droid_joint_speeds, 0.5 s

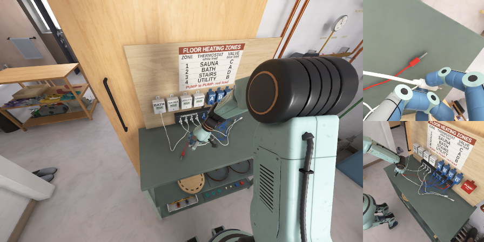R joints 13 20 112 37 50 -121, 435 9 124, 5 43 -90, 12 89 43, 19, tips 0 28 100, 12 5 134, -12 4 135. Torso joints 277. Base. Camera 53 186 685, 72 -21 -66, -29 -96 0

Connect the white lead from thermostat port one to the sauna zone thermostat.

[-0.11, -0.12, -0.26, -0.11, 0.00, 0.92, 0.97, 0.000, 0.000, 0.000, 0.000, 0.000, 0.000, 0.000, 0.000, 0.000, 0.000, 0.000, 0.000, 0.000]
